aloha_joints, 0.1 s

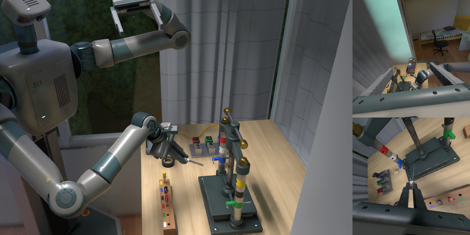R joints 57 8 -63 103 -134 82 76, 607 157 966, 33 49 -81, 12 -87 -48, 12. L joints 93 48 -15 138 -82 97 45, 428 184 1446, 69 -61 -40, -69 -72 -9, 128. Torso joints 752. Camera 1070 -727 1756, -42 75 -52, 88 48 -1
[1.630, 0.831, -0.267, 2.405, -1.436, 1.696, 0.786, 1.00, 0.995, 0.145, -1.094, 1.805, -2.340, 1.431, 1.326, 0.10, 0.752]

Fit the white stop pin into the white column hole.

[1.630, 0.831, -0.267, 2.404, -1.436, 1.696, 0.785, 1.00, 1.054, 0.091, -1.224, 1.777, -2.422, 1.333, 1.080, 0.00, 0.752]
